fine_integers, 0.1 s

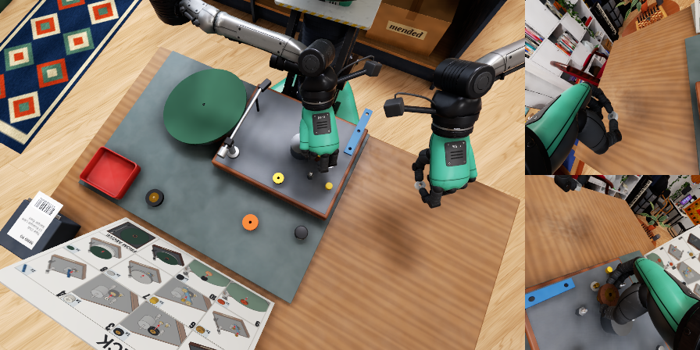R 475 148 944, 0 0 -100, 86 50 0, 37, tips 16 18 124, 23 70 125, 6 70 125, -9 40 58, -21 41 53. L 491 352 991, 7 3 -100, -86 -51 -7, 5, tips 17 -33 106, 18 -60 108, 6 -45 63, -10 -43 56, -22 -42 51. Base. Camera 745 163 1588, -25 -18 -95, -40 92 -6
47450,14832,94364,-15664,-27206,56,3705,1556,1784,12409,2344,6952,12506,623,7026,12534,-950,4002,5829,-2127,4056,5300,49101,35205,99091,-26789,15248,-744,462,1713,-3261,10614,1804,-5986,10815,646,-4460,6282,-984,-4308,5592,-2179,-4155,5054,0,0,0

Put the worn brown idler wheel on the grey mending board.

47470,14840,95671,-15660,-27205,71,2200,1552,2797,12314,2275,6447,12412,611,6499,12389,-955,4099,5720,-2112,4119,5195,49074,35194,99113,-26787,15247,-747,0,1685,-3643,10326,1959,-5338,10419,647,-4462,6274,-1001,-4290,5580,-2122,-4113,5087,-4,-8,-2
